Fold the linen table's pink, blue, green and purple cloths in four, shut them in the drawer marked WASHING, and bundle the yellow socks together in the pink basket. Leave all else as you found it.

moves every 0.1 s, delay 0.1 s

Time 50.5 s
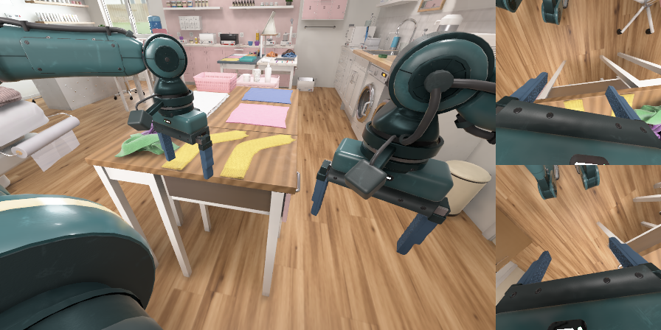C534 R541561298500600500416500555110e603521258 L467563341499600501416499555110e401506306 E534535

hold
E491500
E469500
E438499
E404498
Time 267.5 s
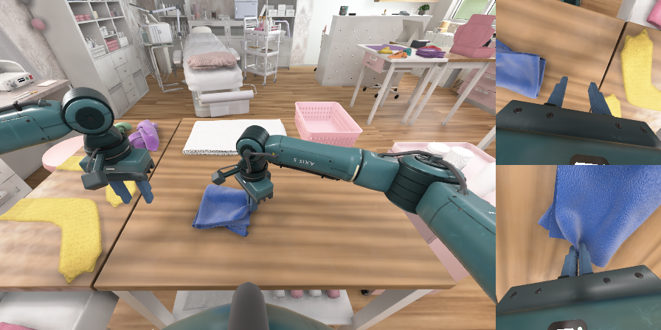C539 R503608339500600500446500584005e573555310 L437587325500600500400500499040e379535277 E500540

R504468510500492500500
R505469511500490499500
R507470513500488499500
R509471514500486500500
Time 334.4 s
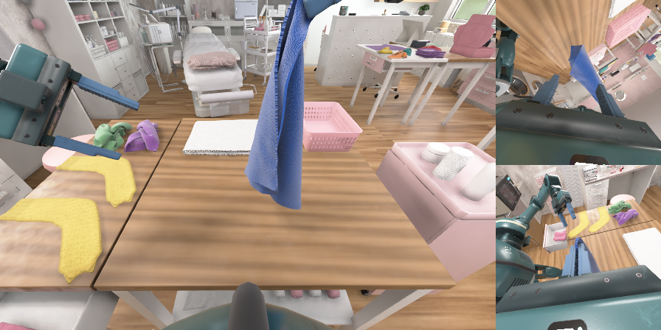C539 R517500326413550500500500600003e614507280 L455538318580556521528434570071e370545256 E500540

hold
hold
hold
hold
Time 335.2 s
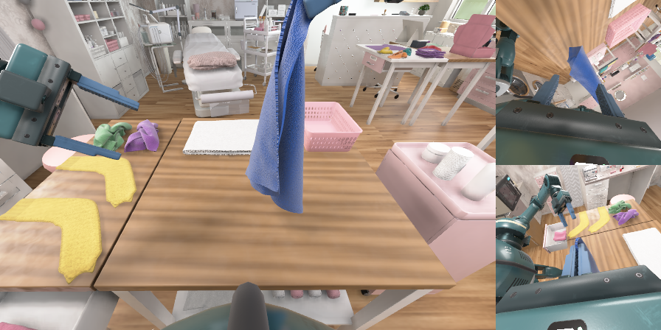C539 R517500326413550500500500600003e614507280 L455538318580556521528434570071e370545256 E500540

hold
hold
hold
hold
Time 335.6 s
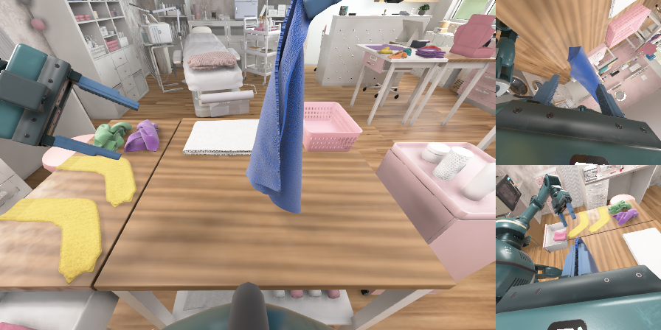C539 R517500326413550500500500600003e614507280 L455538318580556521528434570071e370545256 E500540

hold
hold
hold
hold
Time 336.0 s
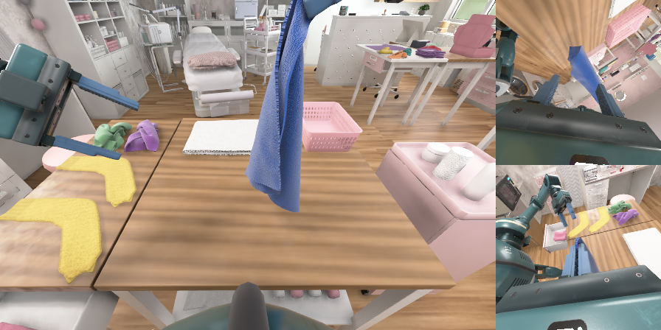C539 R517500326413550500500500600003e614507280 L455538318580556521528434570071e370545256 E500540

hold
hold
hold
hold
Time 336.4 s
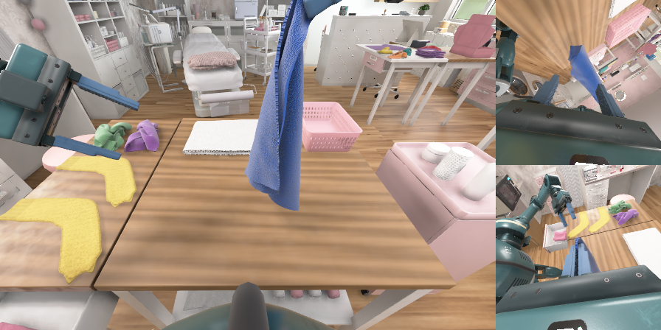C539 R517500326413550500500500600003e614507280 L455538318580556521528434570071e370545256 E500540

hold
hold
hold
hold
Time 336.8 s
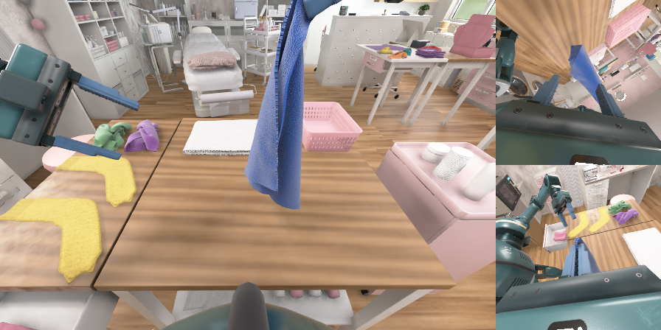C539 R517500326413550500500500600003e614507280 L455538318580556521528434570071e370545256 E500540

hold
hold
hold
hold
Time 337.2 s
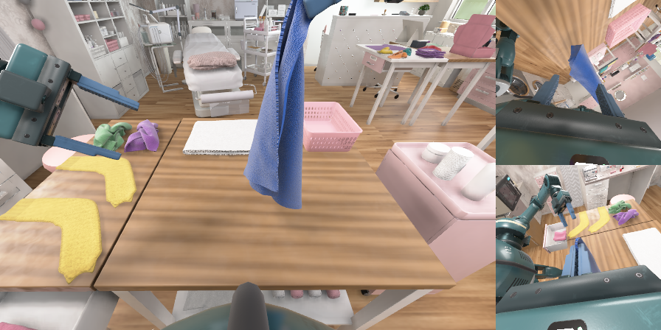C539 R517500326413550500500500600003e614507280 L455538318580556521528434570071e370545256 E500540

hold
hold
hold
hold
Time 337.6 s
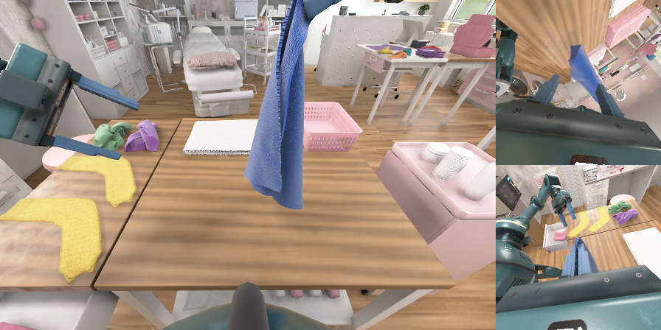C539 R517500326413550500500500600003e614507280 L455538318580556521528434570071e370545256 E500540

hold
hold
hold
hold
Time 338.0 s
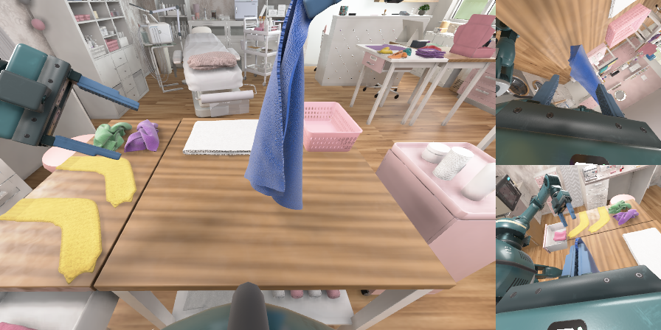C539 R517500326413550500500500600003e614507280 L455538318580556521528434570071e370545256 E500540

hold
hold
hold
hold
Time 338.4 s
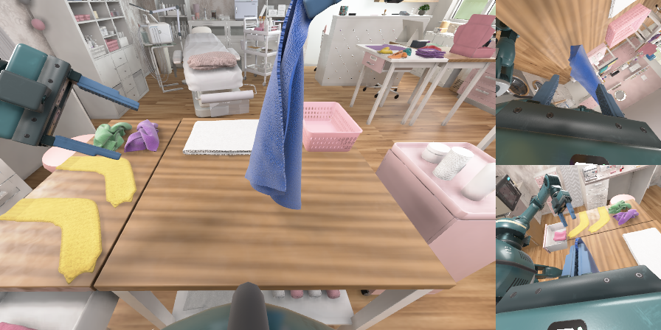C539 R517500326413550500500500600003e614507280 L455538318580556521528434570071e370545256 E500540

hold
hold
hold
hold
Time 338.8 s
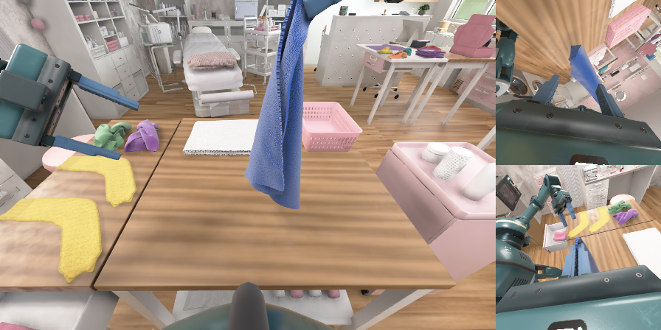C539 R517500326413550500500500600003e614507280 L455538318580556521528434570071e370545256 E500540

hold
hold
hold
hold
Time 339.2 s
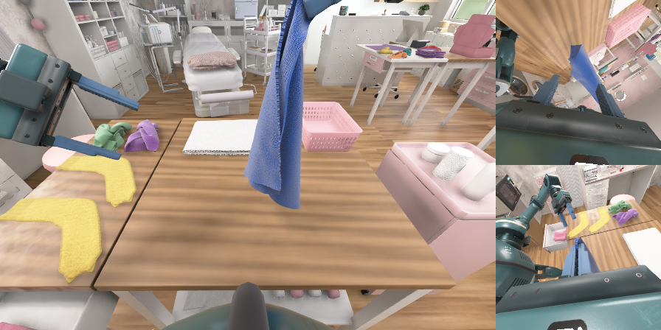C539 R517500326413550500500500600003e614507280 L455538318580556521528434570071e370545256 E500540

hold
hold
hold
hold
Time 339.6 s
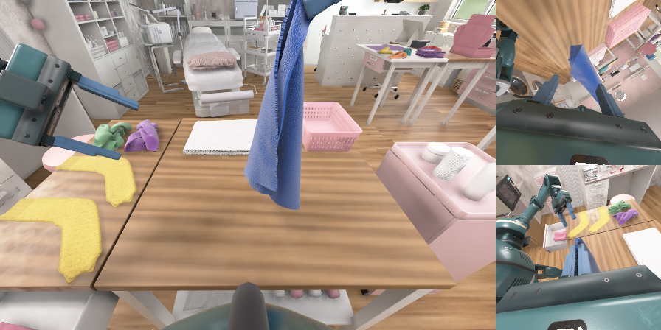C539 R517500326413550500500500600003e614507280 L455538318580556521528434570071e370545256 E500540

hold
hold
hold
hold
hold
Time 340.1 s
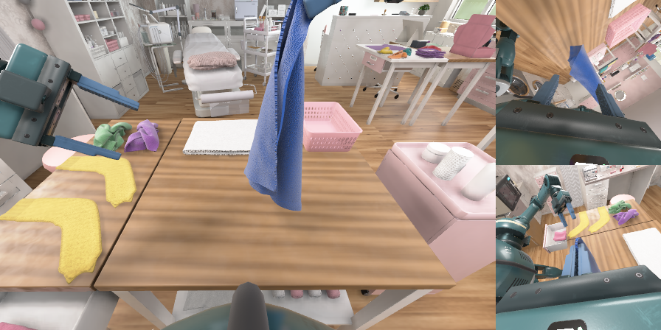C539 R517500326413550500500500600003e614507280 L455538318580556521528434570071e370545256 E500540

hold
hold
hold
hold
hold
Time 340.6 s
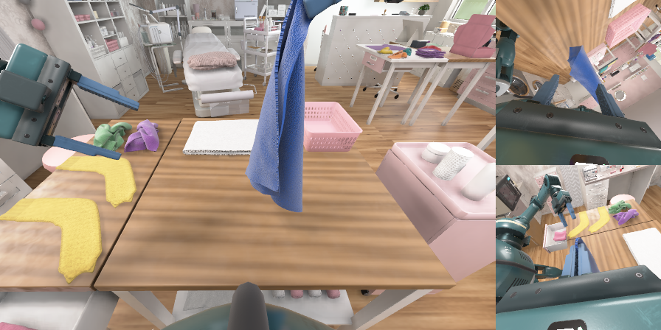C539 R517500326413550500500500600003e614507280 L455538318580556521528434570071e370545256 E500540

hold
hold
R501500501500502500500 L502501501499498498475
R501500503500505500500e502496494 L504503502498497497500
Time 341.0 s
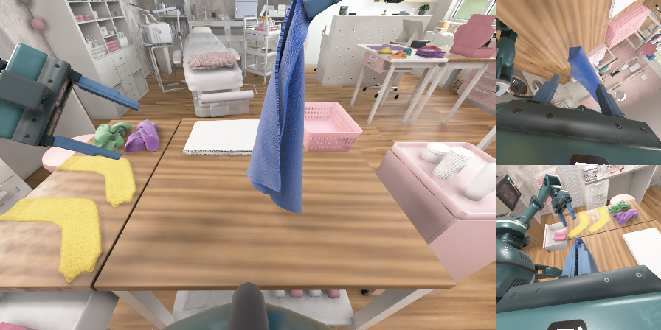C539 R517500326413550501501500600003e614507280 L455538318580555522527434570067e370545255 E500540

R501500504500507500500 L506505502497496496500
R501500505500509500500 L508505502496495495500
R502501505500510500500 L509506503495494494500
R502501506500510500500 L509506504496494494500
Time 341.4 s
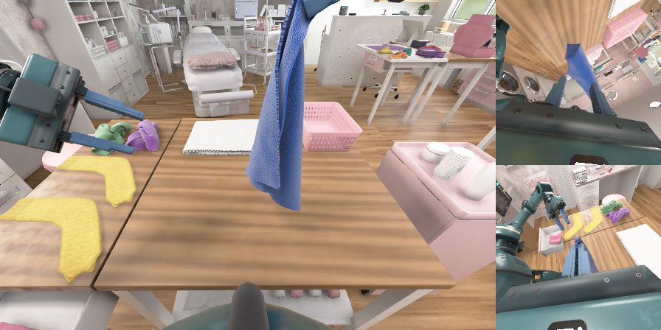C539 R518500328414550511513500599003e616506277 L458540319583551525517436575046e369545254 E500540

R501501506500510500500 L508506503496494494500
R501501506500510500500 L508506503495494494500
R502501505500510500500 L508507503495494495500
R502500505500510500500 L509507504496494495500
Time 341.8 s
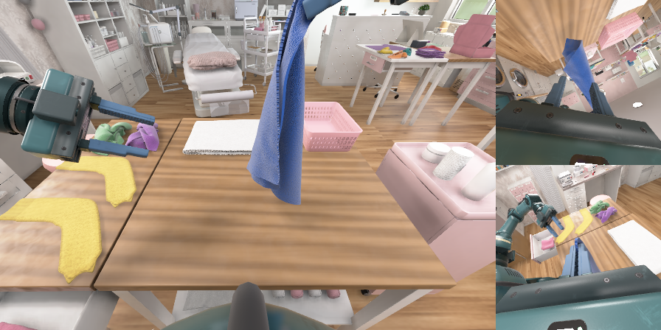C539 R518501330417550523527501596003e617504274 L462543320584545529505441580046e369546252 E500540

R501500506501510500500 L509506504496494494500
R501500506501509500500 L508506503495494494500
R502501506500510500500 L508506503495494494500
R502501506500510500500 L509506503496494494500
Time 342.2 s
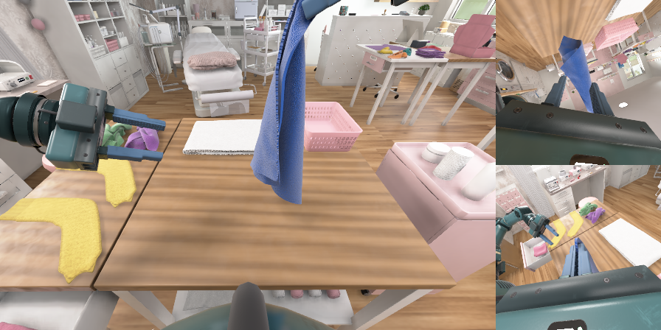C539 R519501333421550535541500591003e618502271 L466545322585540534492446584046e369546252 E500540

R501500505500510500500e500491491 L509506503496494494500
R501500505500510500500e498490492 L508506504496494495500
R501501505500510500500e498491492 L508506503496494495500
R501501506500510500500e498491493 L509506503495494494500
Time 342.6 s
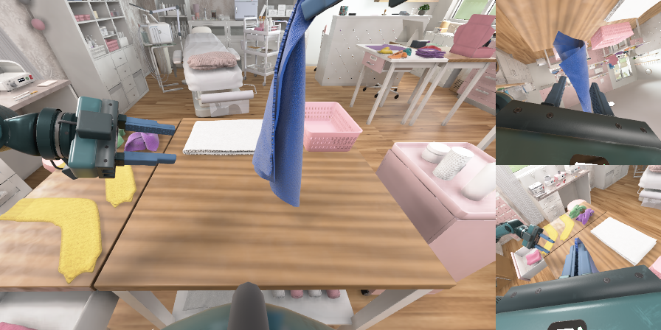C539 R519501335427550546554500584003e617499268 L469548323585535539480452586046e369547252 E500540

R501501506500510500500e497490494 L509506503495494494500
R501500506500510500500e497490493 L508507504495494494500
R502501505500509500500e496490493 L508507504496494494500
R502501505500509500500 L508506503496494495500
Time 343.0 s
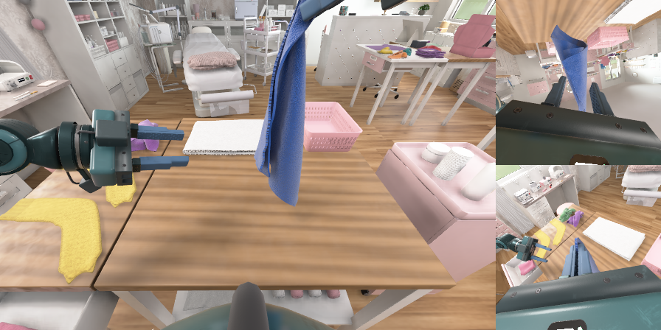C539 R520502338434550556565500576003e616494265 L473551325584530544469461586046e370549253 E500540

R501500506500510500500 L509506503496495495500
R501501506500510500500e494491497 L509506504495495494500
R501501506500510500500e495495500 L508507504495494494500
R502501506500510500500e495494501 L508506503496494495500
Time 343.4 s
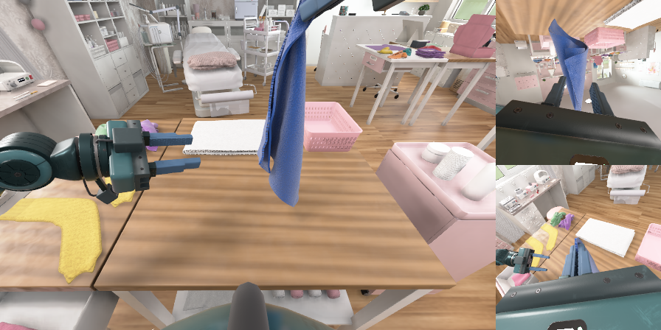C539 R520502340443550565575500566003e613491264 L477553327583526549459469586046e371551256 E500540

R502500505500510500500e494494502 L509506503496494494500
R501500505500510500500e494495503 L508506503495494494500
R501501506500510500500e493495503 L509507503495494495500
R501501506500510500500e493495504 L508506503495494495500e506514508
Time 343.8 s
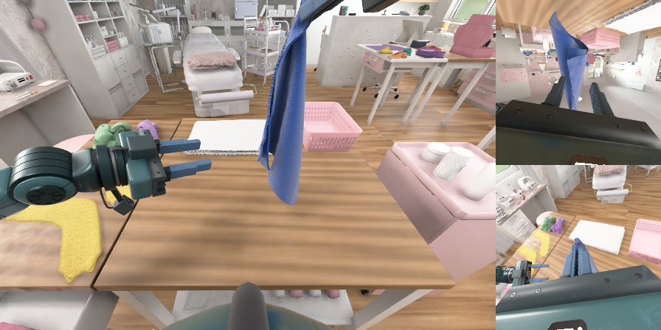C539 R521503343453550573584500554003e610489265 L481556328580523555449478583046e373556259 E500540

R501501506501510500500e493496505 L508506503495494494500
R501501505501510500500 L508506503496494494500
R501501505500510500500 L508507504496494494500
R501500505500510500500 L508506504496494494500
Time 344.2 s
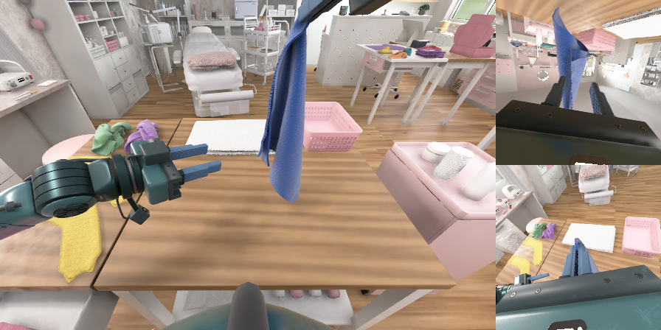C539 R521503345464550579591500541003e607486267 L484559329577519560441489580046e377565262 E500540

R502500506500510500500 L508506504495494494500
R502501506500509500500 L508506503495494495500
R501501505500507500500 L506505503496495496500
R501500503500505500500e494498505 L504503502498497497500
